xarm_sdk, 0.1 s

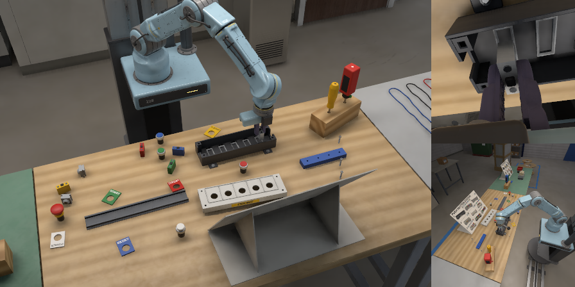R 600 260 60, -1 -1 -100, 0 -100 1, 13. Base. Camera 1671 -258 1170, -67 22 -70, 33 94 -2
arm.set_servo_cartesian([600.4, 260.2, 60.2, 179.5, 0.4, 0.2])
arm.set_gripper_position(150)
base.move(0.0, 0.0, 0.0)

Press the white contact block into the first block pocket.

arm.set_servo_cartesian([601.1, 261.8, 48.3, 179.6, 0.2, 0.1])
arm.set_gripper_position(6)
